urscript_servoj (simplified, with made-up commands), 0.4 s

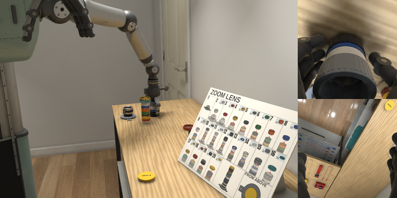R joints 135 -2 -116 81 -71 48 81, 515 45 1348, 0 0 -100, 0 100 0, 126, tips 0 -75 145, 23 74 147, 0 74 147, -23 74 147. L joints -14 84 -106 49 35 29 -86, -45 798 881, -1 -1 -100, 96 -29 0, 68, tips 0 43 145, 23 -43 147, 0 -42 147, -23 -44 147. Torso joints 920. Base. Camera 1231 -270 1363, -75 61 -24, 64 77 -5
right: servoj([2.3553, -0.0274, -2.0171, 1.4217, -1.2402, 0.8427, 1.4120])
right: rq_move(0)
right: set_thumb([0.000, -0.075, 0.145])
right: set_index([0.023, 0.074, 0.147])
right: set_middle([0.000, 0.074, 0.147])
right: set_ring([-0.023, 0.074, 0.147])
left: servoj([-0.2482, 1.4588, -1.8565, 0.8600, 0.6127, 0.5035, -1.5051])
left: rq_move(117)
left: set_thumb([0.000, 0.043, 0.145])
left: set_index([0.023, -0.043, 0.147])
left: set_middle([0.000, -0.042, 0.147])
left: set_ring([-0.023, -0.044, 0.147])
set_torso([0.920])
set_base([0.000, 0.000, 0.0000])

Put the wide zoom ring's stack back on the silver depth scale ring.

right: servoj([2.3553, -0.0283, -2.0172, 1.4210, -1.2404, 0.8432, 1.4120])
left: servoj([-0.2469, 1.4557, -1.8560, 0.8574, 0.6091, 0.5011, -1.5064])
left: rq_move(140)
left: set_thumb([0.000, 0.041, 0.145])
left: set_index([0.023, -0.039, 0.147])
left: set_middle([0.000, -0.039, 0.147])
left: set_ring([-0.023, -0.039, 0.147])
set_base([0.000, 0.000, 0.0001])
